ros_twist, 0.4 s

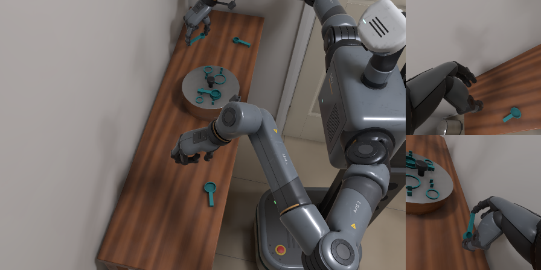R 529 -453 115, 1 -1 -100, 84 54 0, 44, tips 17 7 124, 28 92 125, 6 44 64, -14 42 56. L 519 165 256, 0 2 -100, -100 -1 0, 47, tips 17 -15 123, 26 -78 124, 6 -78 124, -13 -41 66. Base. Camera 492 737 1209, 1 -56 -83, -100 -1 0

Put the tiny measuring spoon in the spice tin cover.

right_twist: {linear: {x: -0.019, y: 0.143, z: 0.019}, angular: {x: 0.01, y: 0.00, z: 1.05}}
right_gripper: {position: 0.029}
right_thumb: {thumb_x: 0.000, thumb_y: 0.000, thumb_z: 0.000}
right_index: {index_x: 0.000, index_y: 0.000, index_z: 0.000}
right_middle: {middle_x: 0.000, middle_y: 0.000, middle_z: 0.000}
right_ring: {ring_x: 0.000, ring_y: 0.000, ring_z: 0.000}
left_twist: {linear: {x: 0.000, y: 0.000, z: 0.000}, angular: {x: 0.00, y: 0.00, z: 0.00}}
left_gripper: {position: 0.047}
left_thumb: {thumb_x: 0.000, thumb_y: 0.000, thumb_z: 0.000}
left_index: {index_x: 0.000, index_y: 0.000, index_z: 0.000}
left_middle: {middle_x: 0.000, middle_y: 0.000, middle_z: 0.000}
left_ring: {ring_x: 0.000, ring_y: 0.000, ring_z: 0.000}
cmd_vel: {linear: {x: 0.000, y: 0.000}, angular: {z: 0.000}}
